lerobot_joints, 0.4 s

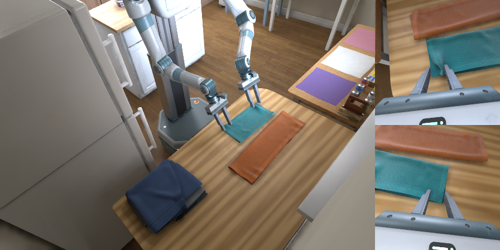R joints 5 -3 -5 89 -6 -64 6, 610 -183 807, 50 0 -86, -1 -100 0, 45. L joints 34 19 -71 82 12 -61 60, 629 66 807, 50 -7 -86, -13 -99 0, 45. Torso joints 946. Base. Camera 1173 -855 1882, -53 38 -76, 69 71 -12
{"right_j1.pos": 5.0, "right_j2.pos": -3.4, "right_j3.pos": -4.7, "right_j4.pos": 89.4, "right_j5.pos": -5.9, "right_j6.pos": -64.4, "right_j7.pos": 6.1, "right_grip.pos": 35, "left_j1.pos": 33.6, "left_j2.pos": 19.1, "left_j3.pos": -71.1, "left_j4.pos": 81.6, "left_j5.pos": 11.8, "left_j6.pos": -61.2, "left_j7.pos": 60.1, "left_grip.pos": 35, "t1.pos": 945.6, "forward.pos": 0.0, "left.pos": 0.0, "turn_left.pos": 0.0}

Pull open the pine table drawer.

{"right_j1.pos": 4.1, "right_j2.pos": -3.2, "right_j3.pos": -4.6, "right_j4.pos": 96.3, "right_j5.pos": -5.5, "right_j6.pos": -70.3, "right_j7.pos": 5.3, "right_grip.pos": 35, "left_j1.pos": 34.6, "left_j2.pos": 21.6, "left_j3.pos": -70.8, "left_j4.pos": 88.7, "left_j5.pos": 13.2, "left_j6.pos": -66.4, "left_j7.pos": 60.5, "left_grip.pos": 35, "t1.pos": 945.5, "forward.pos": -0.2, "left.pos": 0.1, "turn_left.pos": 0.0}
